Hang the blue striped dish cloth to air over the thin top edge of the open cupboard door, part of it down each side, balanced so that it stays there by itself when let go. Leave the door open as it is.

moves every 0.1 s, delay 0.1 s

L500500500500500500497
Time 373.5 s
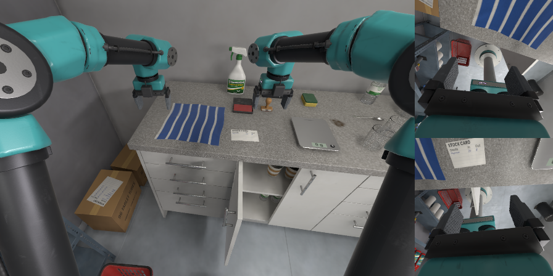C544 R556594390500600500600500500094 L450596395500600501600500499094

L505502503
L512505508500501500492
L520508514500502500500
L527510518500503500493
L533513521500503500500
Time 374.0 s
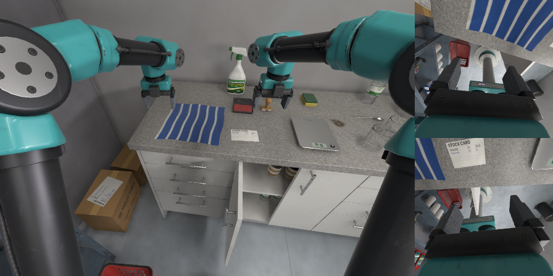C544 R556594390500600500600500500094 L457598399500600501600500497081

L537515524500503500492
L541515526500504500500
L541515527500504500493
L541517527500503500500
L541518527500503500495
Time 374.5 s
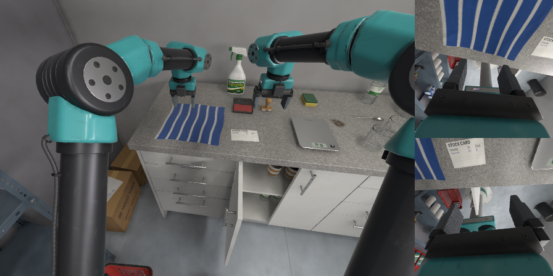C544 R556594390501600500600499500094 L478606413500600500600500490063

L539520526500503500500
L539524525500504500500
L534529522
L529533520501502499500
L525534517
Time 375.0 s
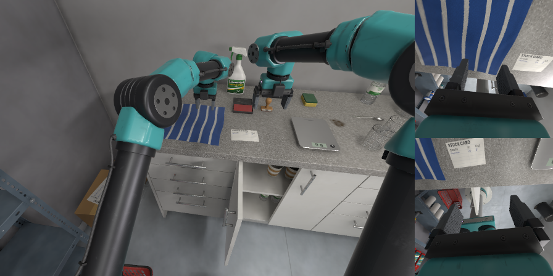C544 R556594390501600500600499500094 L499620427500600500599500485058

L520531513500501500500
L515524509500501500500
L511518507
L507510505
L503505502
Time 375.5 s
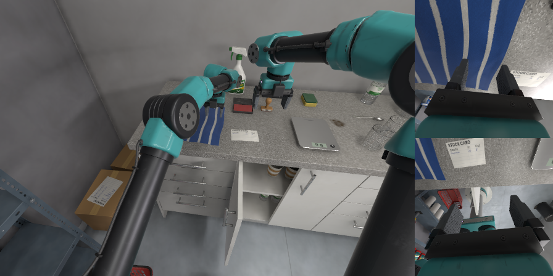C544 R556594390500600500600500500094 L508634432500600500599500483058

hold
hold
L500501500
L500507499
L500514497
L500518497
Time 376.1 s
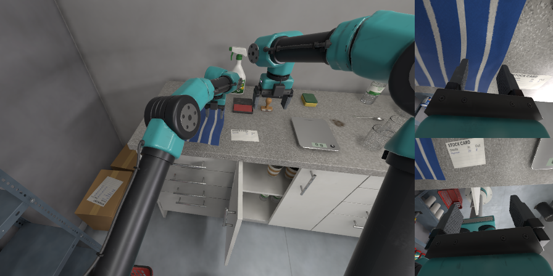C544 R556594390500600500600500500094 L508635433500600500599500483058

L501518497
L501516498
L500513499
L499511499
L500509499
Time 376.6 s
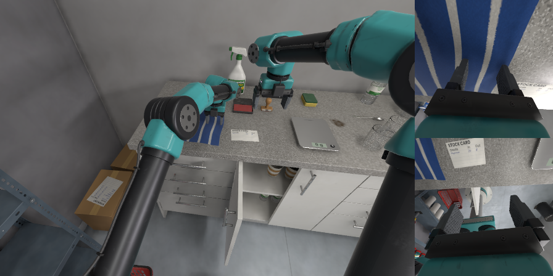C544 R556594390500600500600500500094 L509645431500600500599500483058

L500506500
L500503500500500500497
hold
hold
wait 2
L500504500500500500490
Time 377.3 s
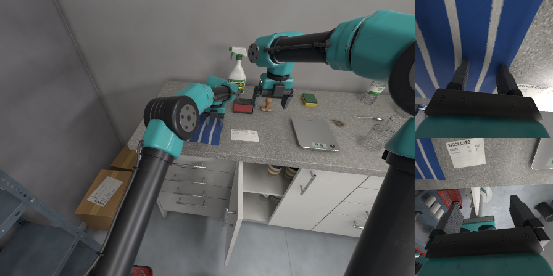C544 R556594390500600500600500500094 L509646431500600500599500483055

L500505500500500500490
L500505500499500501490
L500505500499500501490
L500505499500500500490
L499505499500500500490
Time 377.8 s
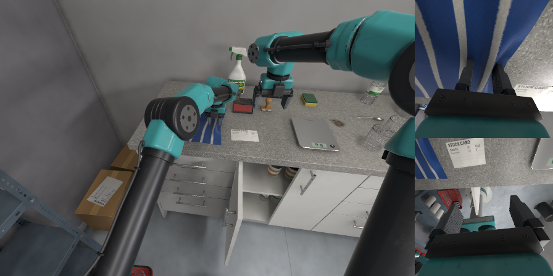C544 R556594390500600500600500500094 L509646431500600500599500483036

L499505500499500501490
L499505500499500501490
L500505500500500500490
L499505499500500500492
L499505499499500501493
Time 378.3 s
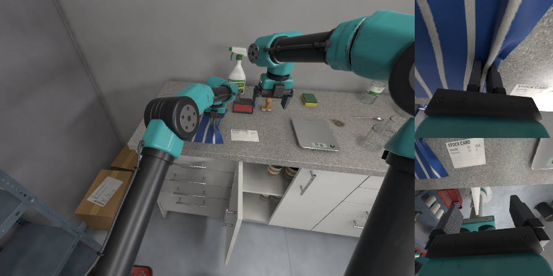C544 R556594390500600500600500500094 L509646431500600500599500483015

L499505500499500501495
hold
hold
hold
L497496500
L495485500
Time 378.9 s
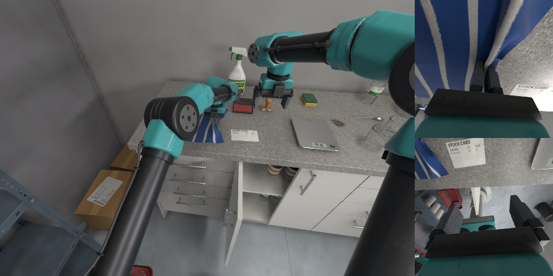C544 R556594390500600500600500500094 L509646431500600500599500483008

L493471501
L492462501
L489455500
L488451497
L487450490
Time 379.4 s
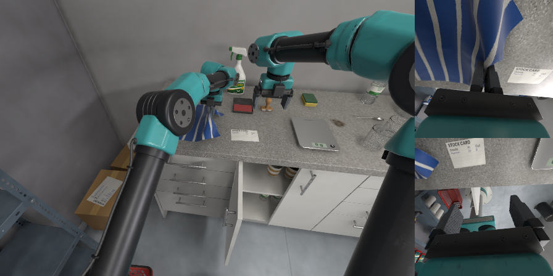C544 R556594390500600500600500500094 L504627431500600500599500483007

L486451484500499500500
L485454478
L485456473
L487460468
L490465464
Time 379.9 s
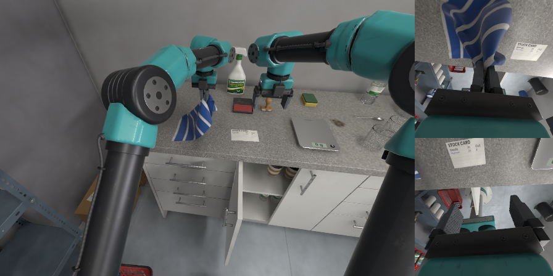C544 R556594390500600500600500500094 L496601420500600500599500484007

L495473458499499500500
L498481452
L501487449
L503492448
L505494448500499500500
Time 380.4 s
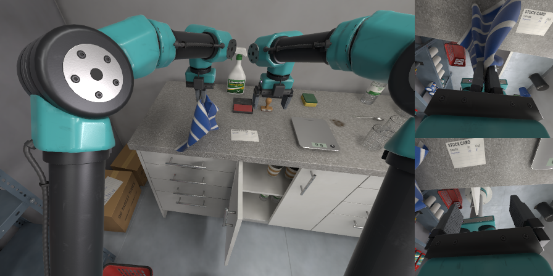C544 R556594390500600500600500500094 L494590394500600500599500485007

L506495448
L508502449
L511510451
L515522459
L518533467
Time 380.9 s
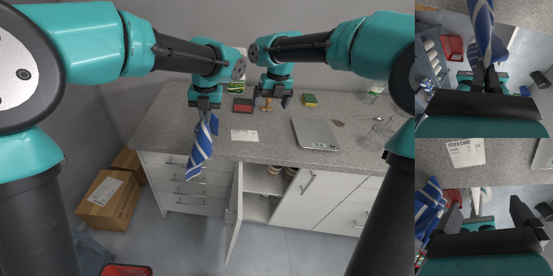C544 R556594390500600500600500500094 L499592367500600501599500486007

L520540473
L521541477
L520539480
L518535481
L513528485
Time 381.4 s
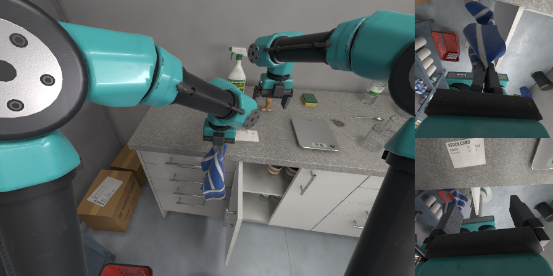C544 R556594390500600500600500500094 L509611354500600500599500486007

L510521489
L505511494
L502503498
L500500500500499500500
hold
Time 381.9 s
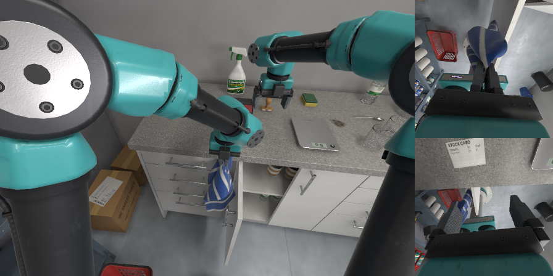C544 R556594390500600500600500500094 L513621349500600500599500486007

hold
hold
hold
hold
hold
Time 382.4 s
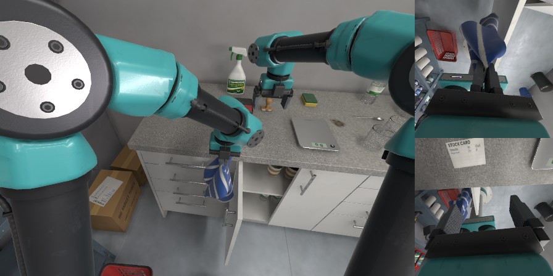C544 R556594390500600500600500500094 L513621349500600500599500487007

hold
hold
hold
L501500500
L509502499500500501500
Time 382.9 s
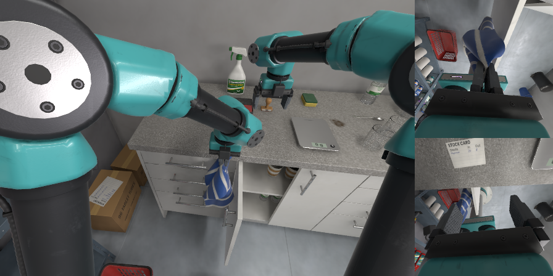C544 R556594390500600500600500500094 L513621349500600500599500487007

L518505497500500503500
L526508496501501504500
L531511496501500504500
L535513495501500505500
L536514495501500505500
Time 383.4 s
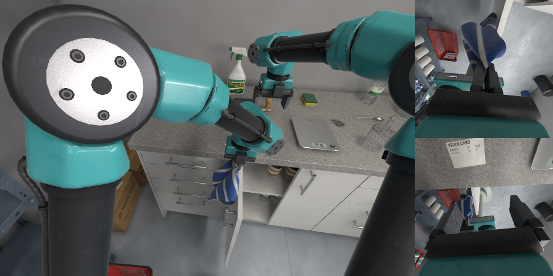C544 R556594390500600500600500500094 L526625347493600501599507487007

L535519495501500506500
L532524496501500507500
L530526496501501507500
L528529496501501507500
L523533497501500506500
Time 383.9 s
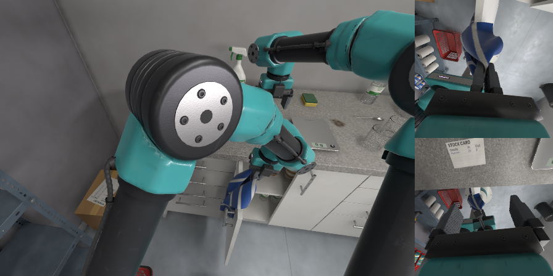C544 R556594390501600500600499500094 L544637345481598503597520486007

L517536498501500506500
L510538498501500506500
L506540499501500505500
L503537500500500503500
L503534500500500503500
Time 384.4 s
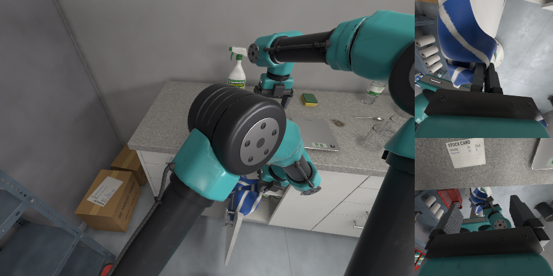C544 R556594390500600500600500500094 L551658344470595504594531487007

L502526499501500503500
L501518499
L501509500500500501500
L500504500
hold
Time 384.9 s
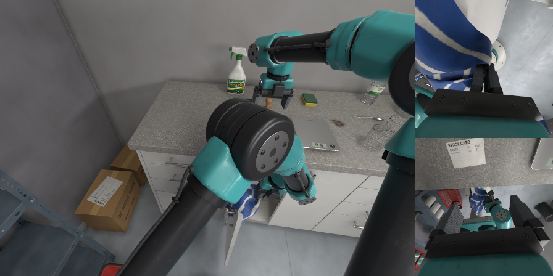C544 R556594390500600500600500500094 L552668343466594505593534487007

hold
hold
hold
L500499500500500500538
hold
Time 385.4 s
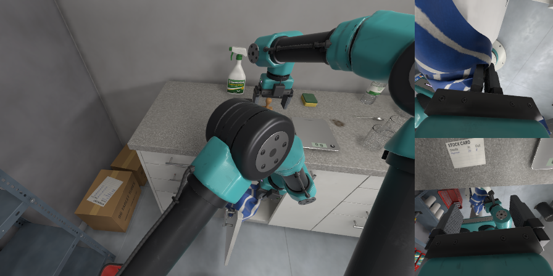C544 R556594390500600500600500500094 L552668343466594505593534487007

L500500500
hold
hold
hold
L501498500
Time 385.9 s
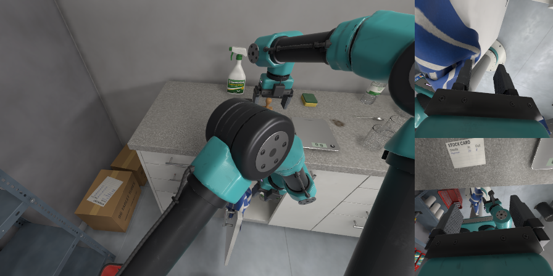C544 R556594390500600500600500500094 L552668343466594505593534487045

L504490500500500498500
L507481499500500496500
L508472499499500495500
L508466499499500494507
L503459500499500492500
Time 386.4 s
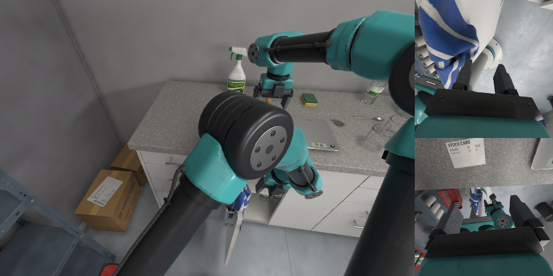C544 R556594390500600500600500500094 L554660343471596504595530487045

L495455501498500490513
L485455502498500488500
L479456503498500488509
L474460504498500490500
L470463506499500491507
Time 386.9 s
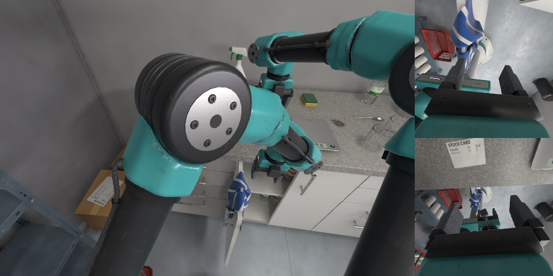C544 R556594390500600500600500500094 L548634344492600501599508486070

L464469509499500494500
L459476510499500497506
L456481511
L454482512500499500506
L455484511
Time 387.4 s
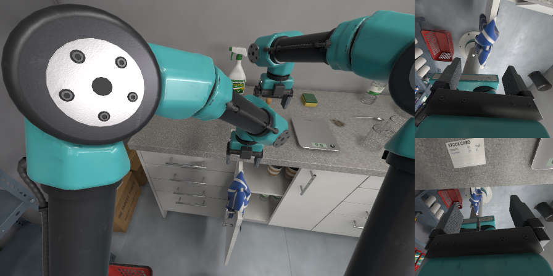C544 R556594390500600500600500500094 L527620349501600500599499486087

L457484511500500501504
L463487510
L469489508
L477492506500500500500
L484495504
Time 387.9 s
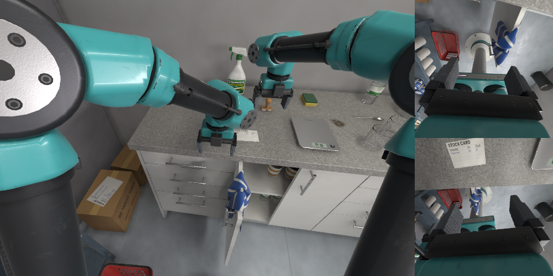C544 R556594390500600500600500500094 L506612355500600500599500486093

L492497502
hold
hold
hold
hold
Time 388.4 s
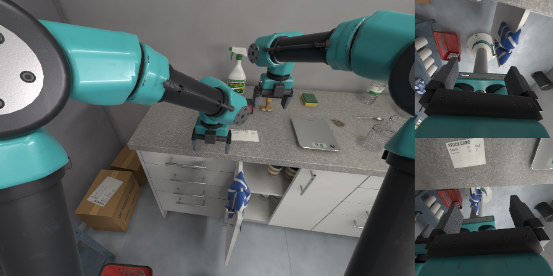C544 R556594390500600500600500500094 L503611355500600500599500486093

hold
hold
hold
hold
hold
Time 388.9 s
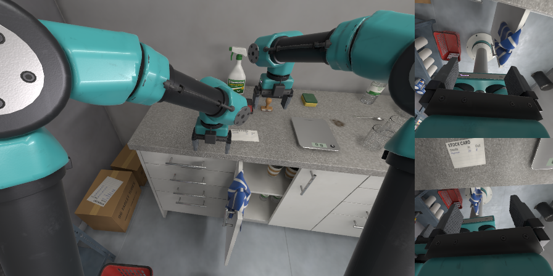C544 R556594390500600500600500500094 L503611355500600500599500486093

done
